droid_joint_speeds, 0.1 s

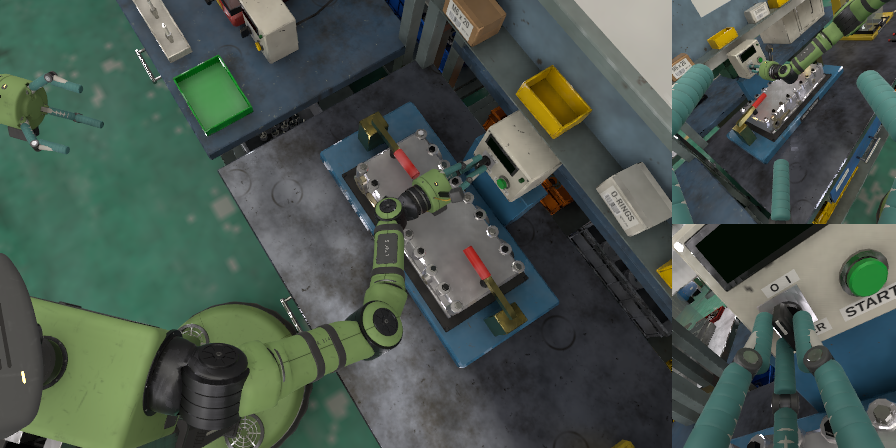R joints 35 48 -52 62 -43 -55 -64, 627 -577 247, 71 -71 0, -71 -71 0, 17. L joints 36 46 -9 109 -48 75 -38, 419 123 528, -4 -100 -7, -99 3 14, 102. Torso joints 873. Camera 134 -382 1279, 27 7 -96, 23 -97 -1

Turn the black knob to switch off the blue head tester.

[0.01, -0.01, 0.00, -0.01, 0.00, 0.00, -0.01, 0.48, 0.00, 0.00, 0.00, -0.02, 0.00, 0.01, -0.01, 0.00, 0.000]
